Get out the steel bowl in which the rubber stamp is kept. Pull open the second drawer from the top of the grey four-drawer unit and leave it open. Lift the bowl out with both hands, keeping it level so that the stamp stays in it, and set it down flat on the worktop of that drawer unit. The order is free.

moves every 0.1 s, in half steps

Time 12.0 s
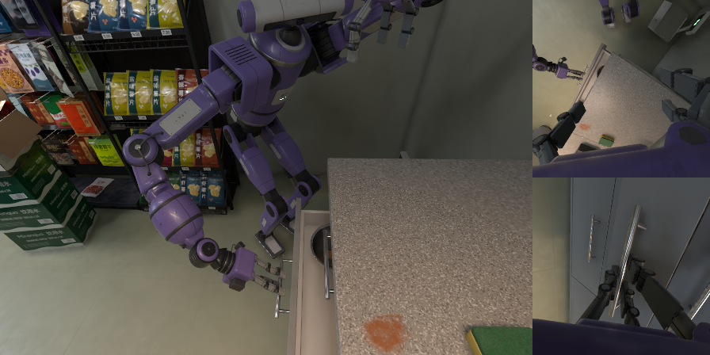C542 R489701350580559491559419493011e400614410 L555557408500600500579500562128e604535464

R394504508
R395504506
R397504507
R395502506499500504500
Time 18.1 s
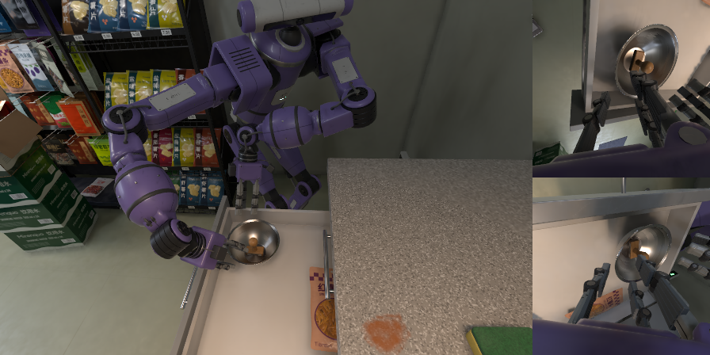C542 R460677360537586535534452581042e399591406 L466677409484590459532466412043e558602429

R500500500500500500500
R500502500 L501502498
R505520504500498500500 L497520491502498492500e482530505
R511542510503498499500 L493544481505494485500e465560512
R513548513503498499500 L492550480504494487500e470568515
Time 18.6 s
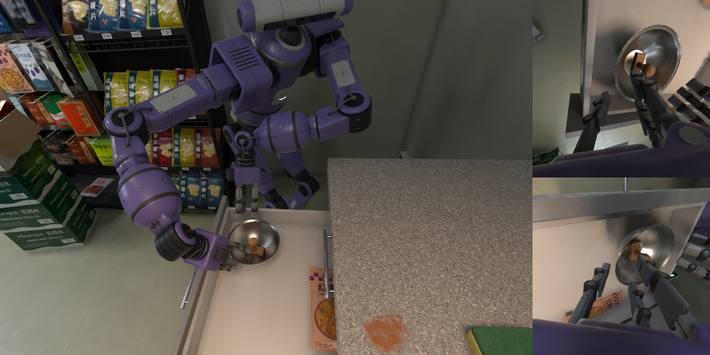C542 R461681361537586536533452581042e400593405 L466681406490591461532466412043e555608430

R511544510 L495544484e485550514
R511540510 L497540489
R511538512 L499540489
R508532509 L499534491
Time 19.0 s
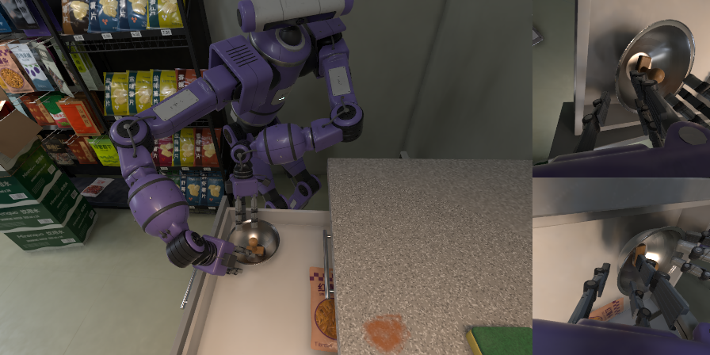C542 R464691364537585537533451581042e401600405 L465691403493592462532466412043e552617433

R506524506 L498524493
R503512503 L499512497
R501504503 L500504500
hold
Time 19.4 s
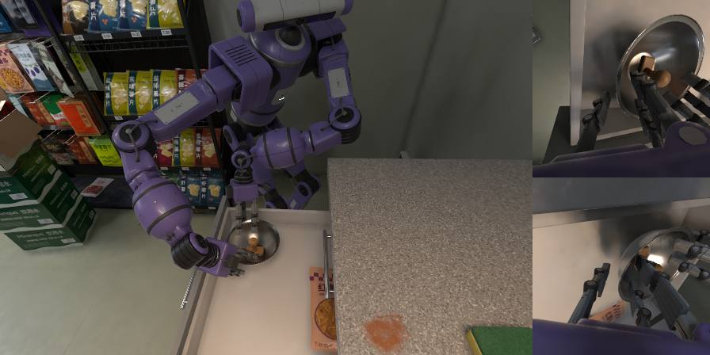C542 R465694364537585536533451581042e401602405 L465694403492592461532466412043e551618434

R500500500500500500460 L500500500500500500460
R500500500500500500460 L500500500500500500460
R500500500500500500460 L500500500500500500460
hold
R500500500500500500464
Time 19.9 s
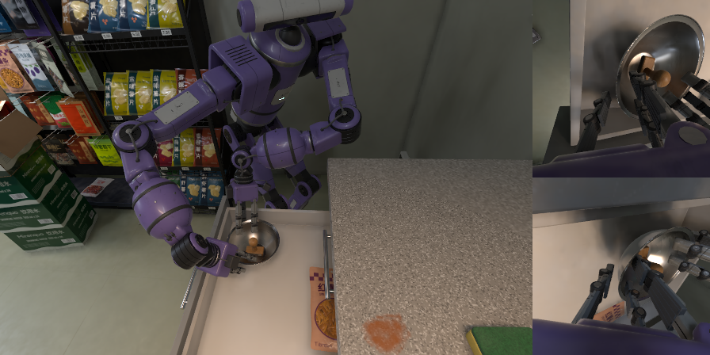C542 R465694364537586536533451581025e401602405 L465694403492592461532466412036e551618434

L500500500500500500464
hold
hold
R502492501 L498494499
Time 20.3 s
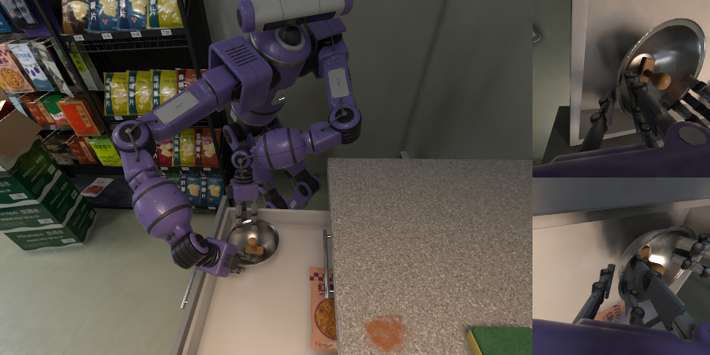C542 R464694364537586536533452581025e401602405 L465694403493592461533466412024e551619434

R502482501 L498482499
R499468502 L497470501
R499454502 L497456501
R502450501 L497452501
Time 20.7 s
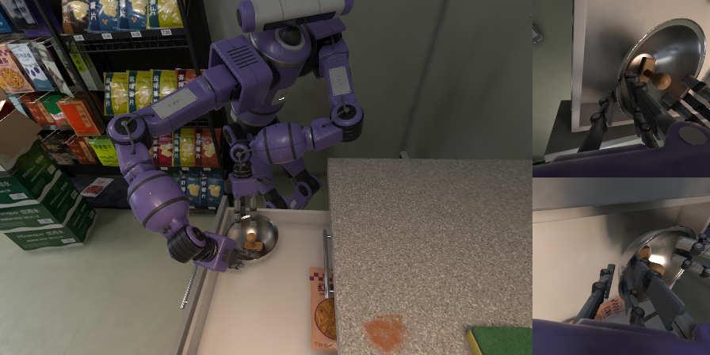C542 R464687364537586535533452581025e400597405 L465687403493592461533466412024e552616433

R502458501e498466499 L498460499
R502472501e501476498 L498474499e509496499
R502486501 L498486499e504504501
hold
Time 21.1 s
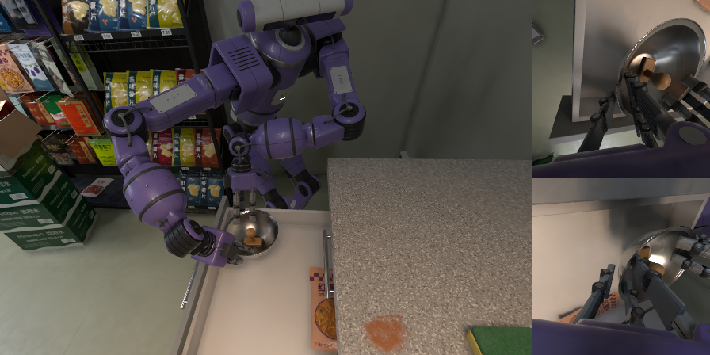C542 R464682364537586535533452581025e399592405 L465682403493592462533466412024e553614432

hold
hold
R506476502502504501500 L506478500498508499500
R510450503502510501500 L518450497498514499500
R516424503503514499500 L528424497500518500500
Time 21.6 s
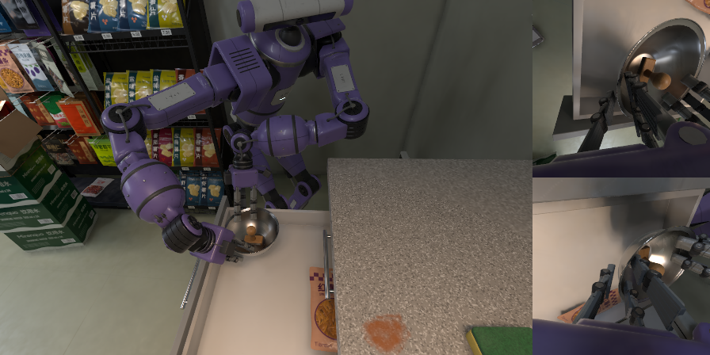C542 R465677364538586534536453580025e398589407 L467677402492592462530466411024e556611431

R520408504503518499500 L535408495500522500500
R520402504503520499500 L538402493497524501500e561436494
R521402507503520499500 L539402491497524501500
R521400507504520499500e488492519 L537400491497524501500
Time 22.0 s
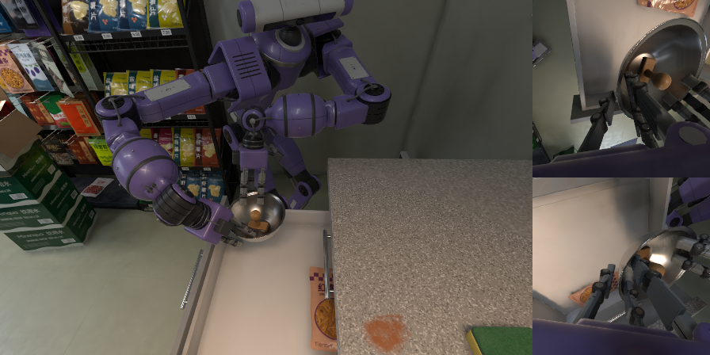C542 R468656364542587527547454575024e393587414 L476656402486592464517467407024e568599430

R522400505505520497500e491490514 L537398491497522501500
R523400505505518497500e495492509 L537400491497522501500
R523402505505520497500e496494507 L537402491497524501500
R527402507503522497500e499494502 L543404491496526501500
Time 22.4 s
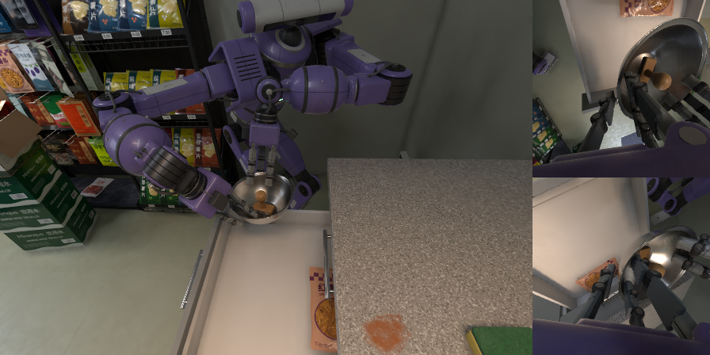C542 R472634365545587521558453567024e391585417 L485634400481593467503467406024e580586432

R534404505503522497500e503486497 L549406491496526501500
R544414506503522497500 L557414493497526501500
R555420505503522497500 L566420492497526501500
R566430504503522497500 L576432493497526503500
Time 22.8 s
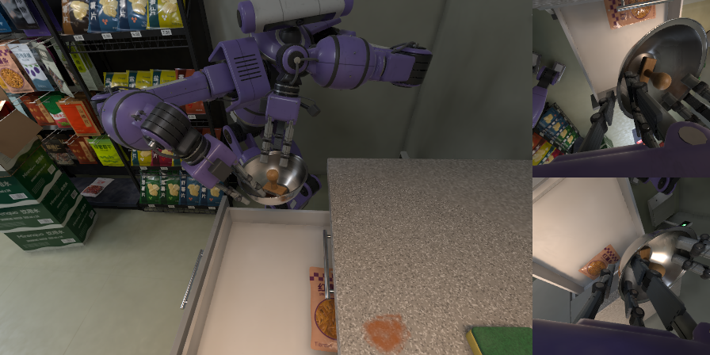C542 R480615365548586513568453557024e392582415 L498615399476593470488467406024e592578438

R576444506503520497500 L584444494497524503500
R587458505501516496500 L592458496497520501500
R592470502501514496500 L596470495497518501500
R594484503501512496500 L601484495497516501500
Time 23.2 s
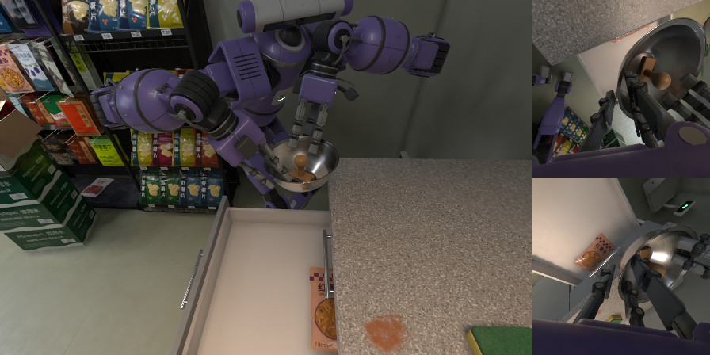C542 R497606366550586508574453548024e399575407 L519606397472592473477466409024e608577449

R597494504501512496500 L602494497499516502500
R598502502501512496500 L602502497500514500500
R598506502499510496500 L602506495498514499500
R598506502499510497500 L602508497498514499500
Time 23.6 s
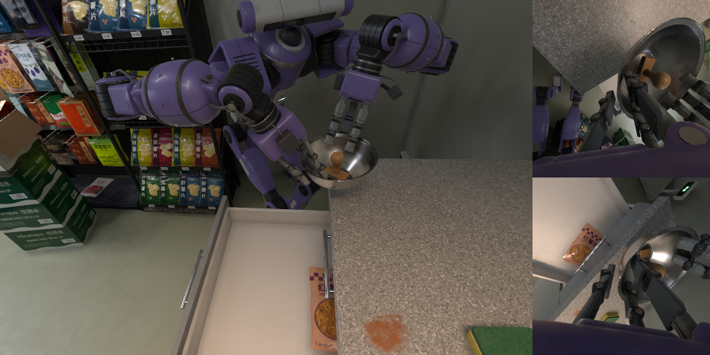C542 R518606367551586504578452541024e411566399 L543606396470592476469466411024e620582461

R597508504501510498500 L602510497497514501500e542514558
R597512504501510498500 L602512497499514502500
R592518502501510496500 L597518498500514500500
R569534501499506497500 L570534497
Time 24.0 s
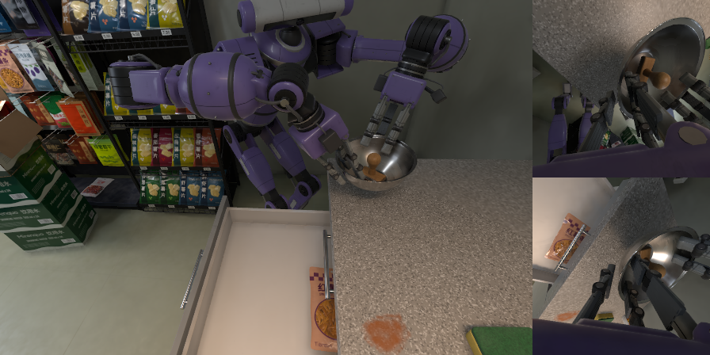C542 R539609368551586501581452535024e427557391 L566608395468592478462466414024e629586473

R542546499499504497500 L542550499498506499500
R521544499 L519546500
R511534499 L508536501
R504522499 L502526501
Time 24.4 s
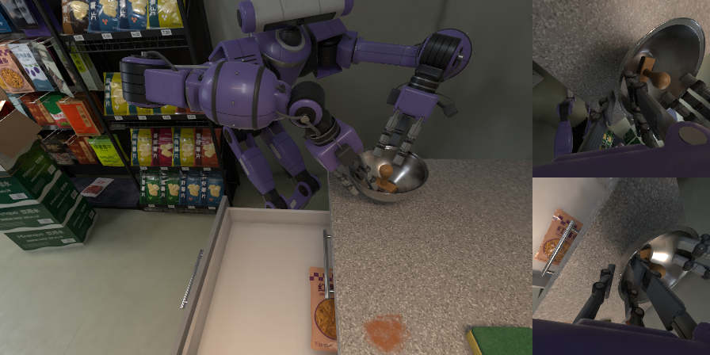C542 R545619368551586499581452535024e433555389 L573618395468592478461466414024e631591477

R502516501 L499520502
R500512500 L497514503
R498510499 L496512501
R498506499 L496510501
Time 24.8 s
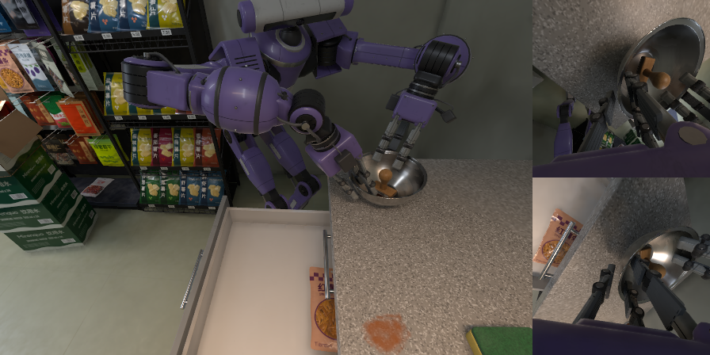C542 R545622368551586499581452534024e433556389 L573621395468592478461466414024e631593478

R500504500 L497508501
hold
hold
R500500500500500500500 L500500500500500500500
hold
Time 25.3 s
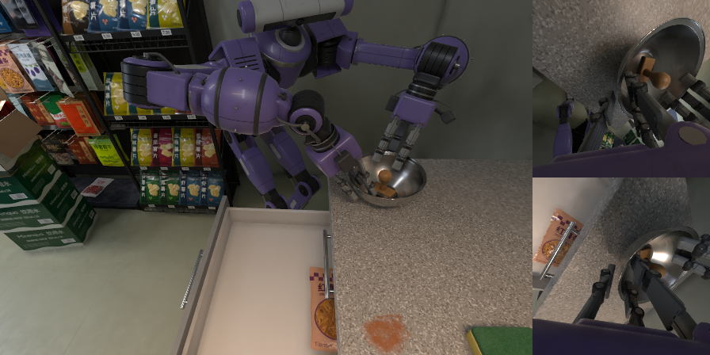C542 R545622368551586499581452535024e433556389 L573622395468592477461466415024e631594478

hold
hold
R500500500500500500518 L500500500500500500517
hold
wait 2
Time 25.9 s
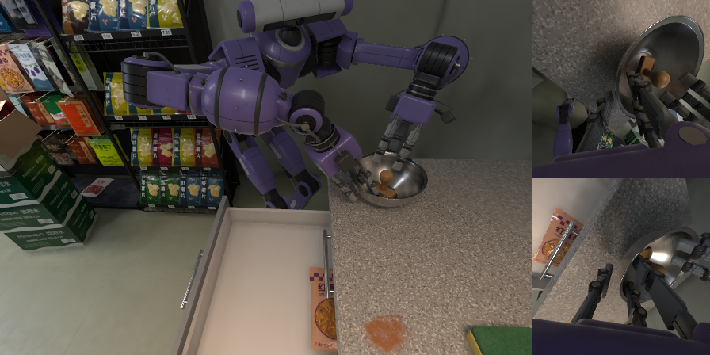C542 R545622368551586499581452535039e433556389 L573622395468592477461466414039e631593478

hold
hold
R496494499 L502494501500502500500
R485480500503500499500 L506478506
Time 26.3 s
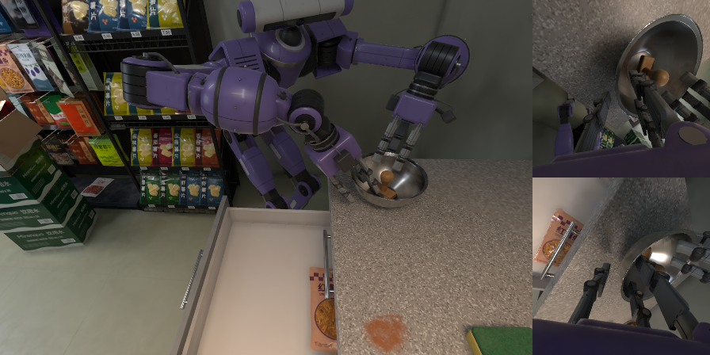C542 R545621368551586499581452535042e433556389 L573621395468592478460466415041e631593478

R475458500 L513458511500502500500
R468438500 L518434514500502500503
R468424500500500500506 L520420515500500500506
R471418499 L518416514
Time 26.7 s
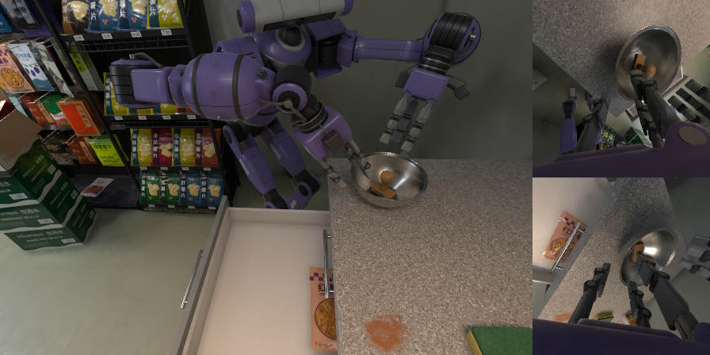C542 R538607368552585499580451534042e426557392 L577606398467592478460465415046e632587480

R477422499499500502508 L513422511502500501507
R484438499 L511436506
R490458499 L508460502e498472499
R496482501 L502482501
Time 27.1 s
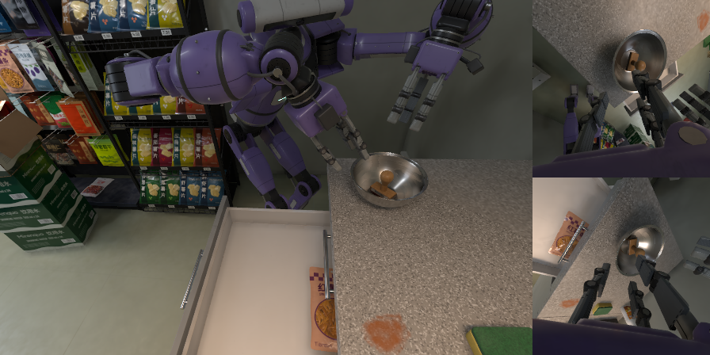C542 R535595368552586499581452534042e424557393 L579594400467592478460466415050e631579479

hold
hold
hold
hold
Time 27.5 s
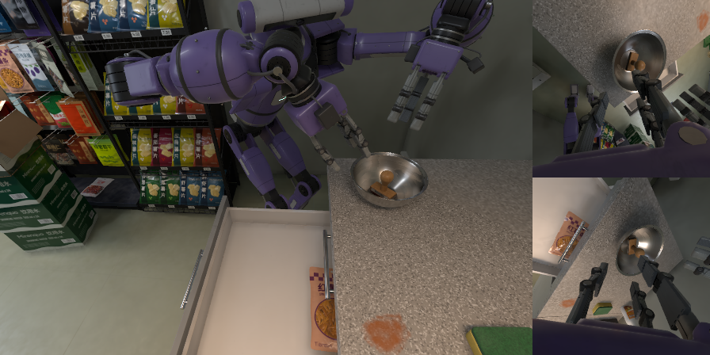C542 R535595368551586499581452534050e424557393 L579594400467592478460466415050e631579479

hold
hold
hold
hold
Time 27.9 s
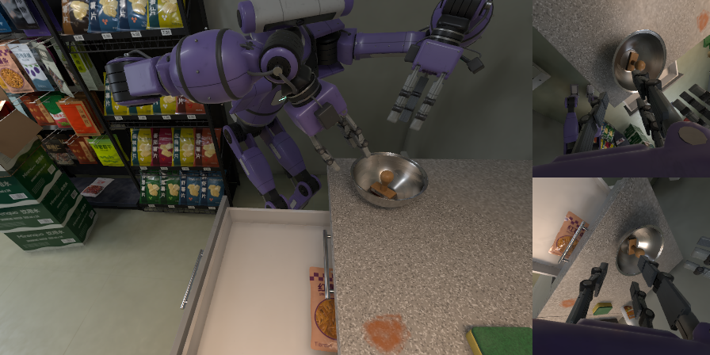C542 R535595368551586499581452534050e424557393 L579594400467592478460466415050e631579479

hold
hold
hold
hold
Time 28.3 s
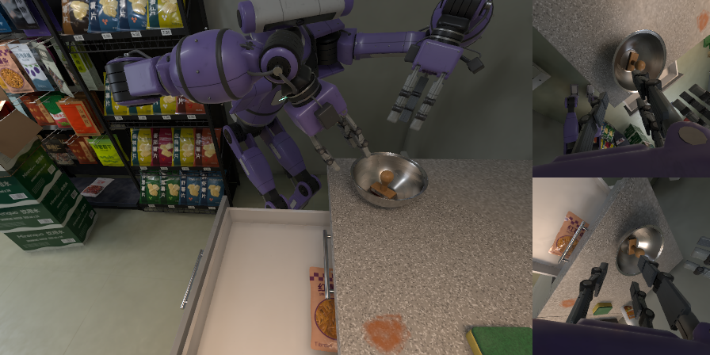C542 R535595368551586499581452534050e424557393 L579594400467592478460466415050e631579479

done
